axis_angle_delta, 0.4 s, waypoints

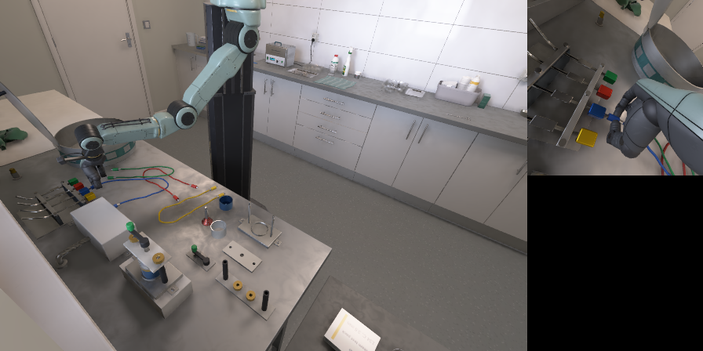R 256 -653 39, 24 6 -97, -89 -38 -24, 0, tips 22 43 127, 25 68 130, 8 54 76, -13 52 67. Base. Camera 1232 -342 745, -74 32 -59, 35 94 7

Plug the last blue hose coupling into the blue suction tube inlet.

position: 0.5 -0.8 0.0; rotation: -0.33 0.18 0.93 1.0; thumb: 0.6 2.7 -1.7; index: 0.5 -2.7 -2.1; middle: 0.0 0.0 0.0; ring: 0.0 0.0 0.0
base: 0.0 0.0 0.0
